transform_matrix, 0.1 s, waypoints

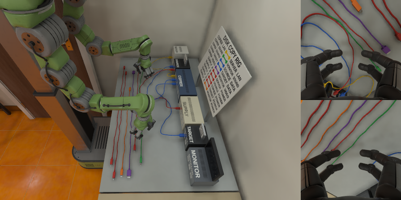R 403 -278 870, -3 3 -100, 69 73 0, 42, tips 19 -30 132, 18 27 131, -18 26 130, -18 -27 131. L 408 167 874, 0 0 -100, -66 75 0, 41, tips 18 30 132, 18 -26 131, -18 -28 131, -18 26 131. Base. Camera 420 -721 1677, 3 63 -77, 100 -1 2
right matrix: -0.728 0.685 -0.029 0.403 0.685 0.728 0.026 -0.278 0.039 -0.001 -0.999 0.870; gripper: 0.042; thumb: 0.019 -0.030 0.132; index: 0.018 0.027 0.131; middle: -0.018 0.026 0.130; ring: -0.018 -0.027 0.131
left matrix: -0.747 -0.665 0.001 0.408 -0.665 0.747 0.000 0.167 -0.001 -0.001 -1.000 0.874; gripper: 0.041; thumb: 0.018 0.030 0.132; index: 0.018 -0.026 0.131; middle: -0.018 -0.028 0.131; ring: -0.018 0.026 0.131
base: 0.000 0.000 0.000

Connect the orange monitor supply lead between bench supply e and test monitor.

right matrix: -0.676 0.736 -0.030 0.383 0.736 0.677 0.023 -0.298 0.037 -0.006 -0.999 0.870; gripper: 0.034; thumb: 0.019 -0.028 0.134; index: 0.018 0.020 0.129; middle: -0.018 0.020 0.128; ring: -0.018 -0.019 0.129
left matrix: -0.703 -0.712 -0.002 0.388 -0.712 0.703 0.002 0.157 0.000 0.003 -1.000 0.874; gripper: 0.033; thumb: 0.018 0.029 0.134; index: 0.018 -0.018 0.128; middle: -0.018 -0.020 0.128; ring: -0.018 0.018 0.128
